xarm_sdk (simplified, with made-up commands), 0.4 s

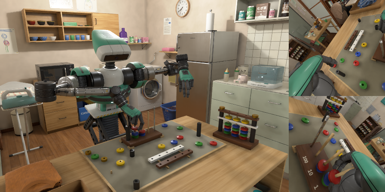R 437 -59 97, 0 1 -100, 83 55 0, 35, tips 15 20 124, 24 70 126, 6 71 126, -10 43 56, -22 42 51. L 473 267 243, 0 0 -100, -87 49 0, 96, tips 15 12 123, 24 -105 124, 6 -106 125, -10 -40 67, -21 -39 59. Base. Camera 1298 -607 557, -78 56 -27, 59 81 -2
right.set_servo_cartesian([437.0, -58.8, 96.9, 179.8, -0.5, 123.4])
right.set_gripper_position(309)
right.move_thumb(15.0, 20.4, 124.4)
right.move_index(24.2, 69.7, 125.5)
right.move_middle(6.4, 71.0, 126.0)
right.move_ring(-10.4, 42.6, 56.0)
right.move_little(-21.9, 42.0, 50.6)
left.set_servo_cartesian([473.3, 267.0, 242.5, 180.0, -0.2, -119.5])
left.set_gripper_position(850)
left.move_thumb(15.1, 12.3, 123.0)
left.move_index(23.9, -105.4, 124.3)
left.move_middle(5.9, -106.2, 125.3)
left.move_ring(-9.6, -39.9, 66.6)
left.move_little(-21.4, -39.3, 59.2)
base.move(0.0, 0.0, 0.0)

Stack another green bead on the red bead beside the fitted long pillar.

right.set_servo_cartesian([437.4, -58.7, 124.5, 179.8, -0.5, 123.4])
right.set_gripper_position(449)
right.move_thumb(14.9, 14.4, 124.4)
right.move_index(24.2, 79.0, 125.5)
right.move_middle(6.4, 80.2, 125.5)
right.move_ring(-10.4, 41.0, 61.7)
right.move_little(-21.4, 40.4, 55.4)
left.move_thumb(15.0, 12.0, 123.1)
left.move_index(23.1, -105.7, 124.2)
left.move_little(-21.2, -39.4, 59.2)
base.move(0.1, 0.0, 0.0)
